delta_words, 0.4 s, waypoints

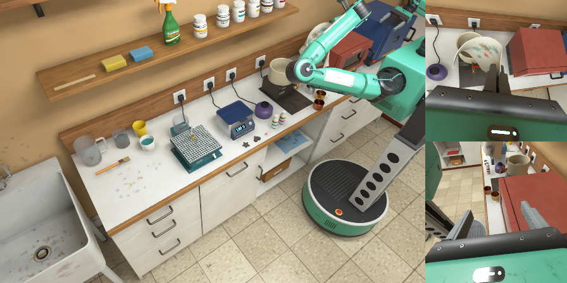R 1071 826 1662, -80 41 -44, -52 -10 85, 91. L 597 693 1358, -16 71 68, 93 -13 35, 2. Camera 2081, 0 75 66, 100 0 0

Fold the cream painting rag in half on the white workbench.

R right 48 down 27 near 26 tipnear 9 ccw 3 tipleft 9 L right 78 down 8 away 32 tipnear 8 cw 14 tipleft 6 close 2
